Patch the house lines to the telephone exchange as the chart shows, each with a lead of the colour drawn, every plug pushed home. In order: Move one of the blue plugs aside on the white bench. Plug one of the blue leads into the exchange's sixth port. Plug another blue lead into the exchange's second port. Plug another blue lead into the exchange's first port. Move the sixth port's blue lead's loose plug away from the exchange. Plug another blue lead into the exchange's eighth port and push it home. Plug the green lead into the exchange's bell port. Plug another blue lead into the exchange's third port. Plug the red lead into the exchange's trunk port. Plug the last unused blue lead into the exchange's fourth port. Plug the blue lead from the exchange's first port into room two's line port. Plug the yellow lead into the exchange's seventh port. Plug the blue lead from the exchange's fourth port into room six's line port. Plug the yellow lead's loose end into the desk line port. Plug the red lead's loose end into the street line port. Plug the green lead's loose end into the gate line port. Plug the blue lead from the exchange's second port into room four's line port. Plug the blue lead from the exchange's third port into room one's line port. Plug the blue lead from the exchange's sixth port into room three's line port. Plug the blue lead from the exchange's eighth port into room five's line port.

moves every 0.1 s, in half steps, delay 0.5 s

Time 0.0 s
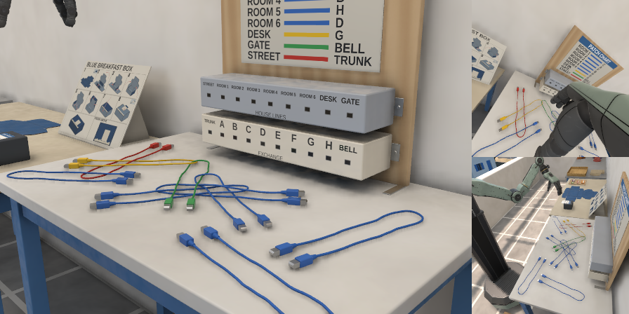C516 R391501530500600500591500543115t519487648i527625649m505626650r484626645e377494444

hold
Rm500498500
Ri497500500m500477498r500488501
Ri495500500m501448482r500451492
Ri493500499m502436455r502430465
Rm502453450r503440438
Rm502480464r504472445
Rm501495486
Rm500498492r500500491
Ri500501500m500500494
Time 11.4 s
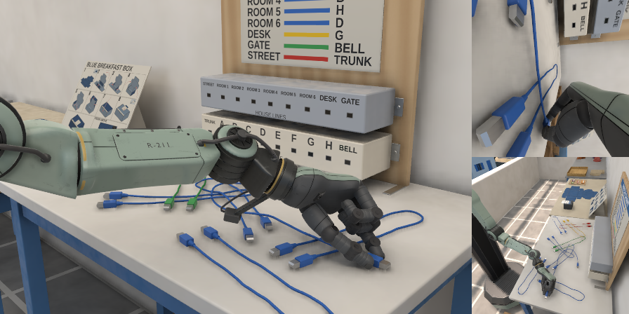C516 R549589421556564448572492569004t518539649i522571651m508554577r486551568e426531383

Rt501497500m500499505r501498508
Ri499501500m500497506r500500505
Rt501500500m500499505r500500503
Rm500499504r500500502
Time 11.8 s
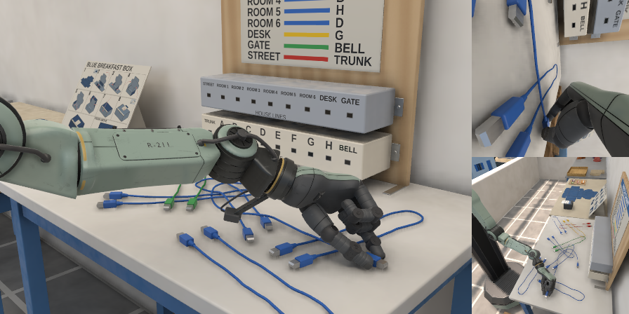C516 R549589421556564448572492569007t518537649i522573651m508554577r486551568e426531383

Rm500500503
Rm500501502
R500498500t502500500
R500486500
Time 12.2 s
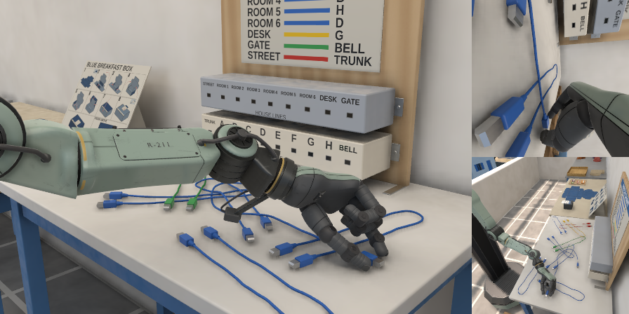C516 R549589421556564448572492569016t518532649i520581650m508553584r487548578e426531383

R500468500t501500500
R494456497
R485452492t499500500
R465462484
R439482472
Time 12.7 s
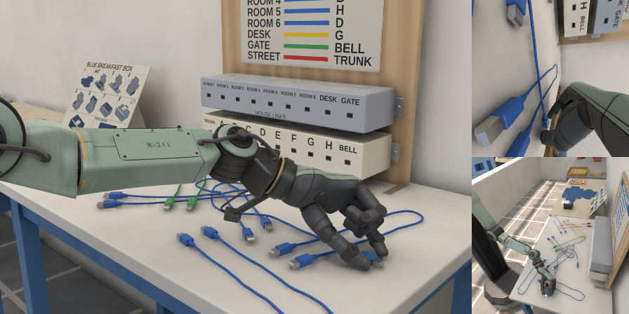C516 R549589421556564448572492569015t519532649i520580650m508552590r487548579e426531383

R431498469
R444500474
R469500485
R488504495
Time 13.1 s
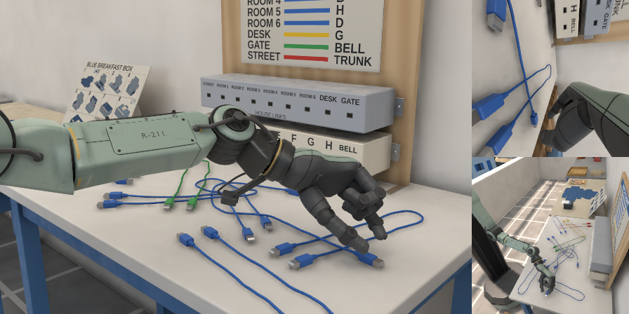C516 R547580421556565448572492569015t520532649i520580650m508553590r487548579e423532381

hold
hold
R500498500
B505500504
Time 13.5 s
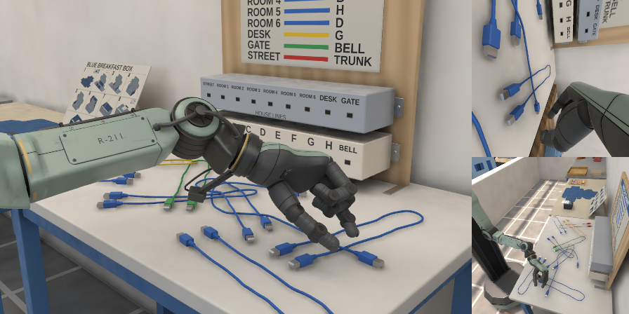C516 R534578414557565449572492569015t519532649i520580650m508553590r487548579e410537372

B516500514
B529501526
B539501535
R505506507 B543501537
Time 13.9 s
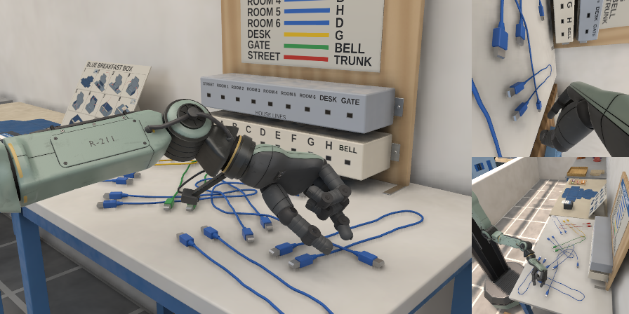C516 R533578414556564448572492569015t519532649i520580650m508553590r487548579e410537372

B540501535
B530501527
R494496495 B515500514
R495496493
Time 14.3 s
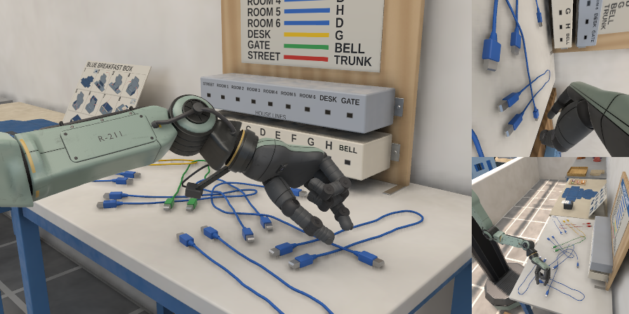C516 R537577426559564452568492573015t519532649i520580650m508553590r487548579e418537380

hold
hold
hold
R504502502
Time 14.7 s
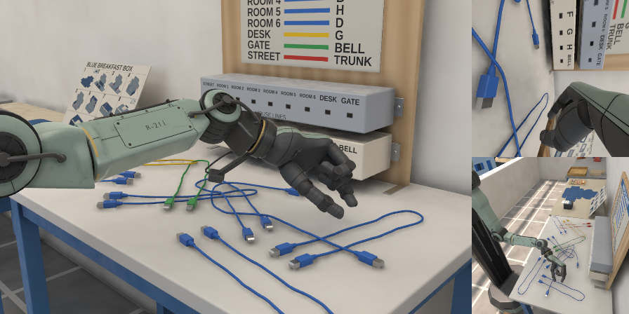C516 R544579450563564457561493579015t519532649i520580650m508553590r487548579e428537390

hold
hold
hold
hold
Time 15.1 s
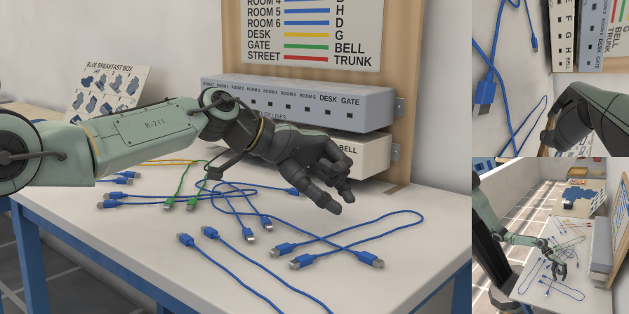C516 R543578449563564457561492579015t519532649i520580650m508553590r487548579e427537390

R494502519
R486502541
R477502564
R471502585500498500500
